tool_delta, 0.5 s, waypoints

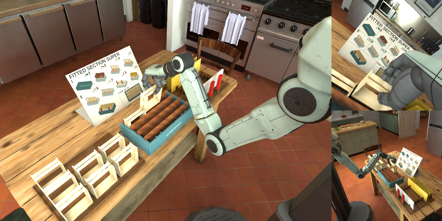R -52 649 831, -12 99 12, -75 -16 64, 28, tips 20 32 149, 31 79 150, 9 80 149, -13 51 69. Base. Camera 871, 2 69 72, 100 -2 0

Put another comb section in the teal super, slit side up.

R500495507500501500485t500506499i499497500m500498499r500499500 B500500500
